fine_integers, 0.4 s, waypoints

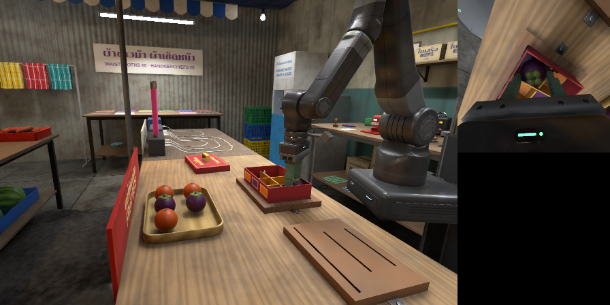R 422 102 62, 0 0 -100, 52 85 0, 51. Base. Camera 569 815 316, 6 -97 -24, -100 -7 1
42203,10170,6225,-8570,-30220,59,5121,0,0,0

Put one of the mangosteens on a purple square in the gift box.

42203,10170,5625,-8491,-30258,-44,6621,-11,12,0
